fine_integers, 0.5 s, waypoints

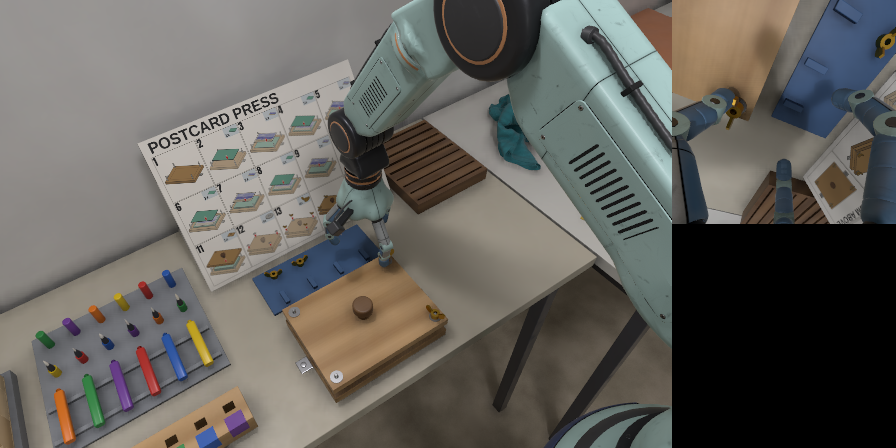R 535 86 853, 0 0 -100, 100 4 0, 100, tips 0 -59 147, 50 29 147, -50 29 147. Base. Camera 0 334 1559, 63 -22 -75, -42 -90 -8
53531,8645,85319,-21749,-22628,49,10036,0,-5891,14652,5005,2863,14661,-5021,2898,14666,0,0,0

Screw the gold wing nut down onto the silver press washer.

56394,6937,85279,-21751,-22618,48,9924,0,-5699,14630,5033,2891,14659,-5039,2983,14630,5,2,0
